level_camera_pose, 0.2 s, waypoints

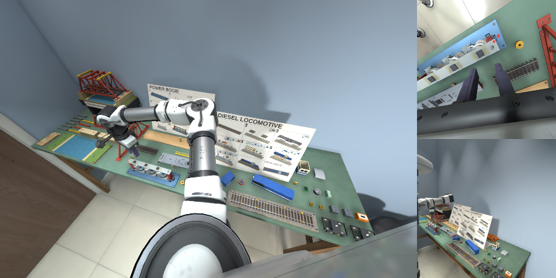R -368 548 417, 0 100 0, -85 0 53, 31. Base. Camera 675, 0 73 68, 100 0 0
R408637354500600500415500553031 B500500500

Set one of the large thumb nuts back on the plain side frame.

R397637361500600500402500482031
